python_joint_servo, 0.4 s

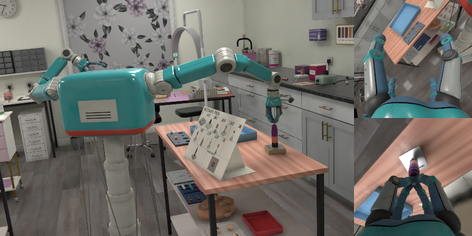R joints 37 110 -85 63 -46 61 9, 204 -797 167, 1 -1 -100, -52 85 -1, 4, tips 0 -7 121, 10 0 122, 0 10 122, -8 0 121. L joints 50 63 -5 113 -62 89 -101, 389 222 433, 9 -76 -64, -96 -23 14, 126, tips 0 73 123, 73 0 123, 0 -73 123, -73 0 123. Torso joints 533. Base. Camera -1762 -783 658, 95 24 -22, 22 -97 -9
right.servo_j([0.649, 1.921, -1.486, 1.100, -0.799, 1.070, 0.165])
right.gripper.move(0.004)
right.move_thumb(0.000, -0.007, 0.121)
right.move_index(0.010, 0.000, 0.122)
right.move_middle(0.000, 0.010, 0.122)
right.move_ring(-0.008, 0.000, 0.121)
left.servo_j([0.867, 1.104, -0.084, 1.972, -1.089, 1.552, -1.759])
left.gripper.move(0.126)
left.move_thumb(0.000, 0.073, 0.123)
left.move_index(0.073, 0.000, 0.123)
left.move_middle(0.000, -0.073, 0.123)
left.move_ring(-0.073, 0.000, 0.123)
torso.move(0.533)
base.move(0.000, 0.000, 0.000)

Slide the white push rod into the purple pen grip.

right.servo_j([0.635, 1.900, -1.495, 1.090, -0.785, 1.048, 0.157])
right.gripper.move(0.000)
right.move_thumb(0.001, 0.016, 0.103)
right.move_index(-0.027, 0.002, 0.086)
right.move_middle(0.002, -0.027, 0.084)
right.move_ring(0.023, 0.002, 0.094)
